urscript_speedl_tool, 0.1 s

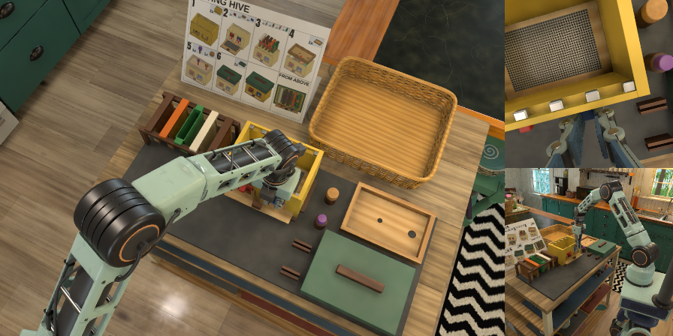R 50 1004 376, 1 100 2, 90 0 -43, 15. Base. Camera 1131, 0 91 42, 100 0 0

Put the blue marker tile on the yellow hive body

speedl(in_tool([0.003, 0.002, 0.017, 0.01, -0.05, 0.00]), a=5)
rq_move(255)
set_base([0.000, 0.000, 0.00])
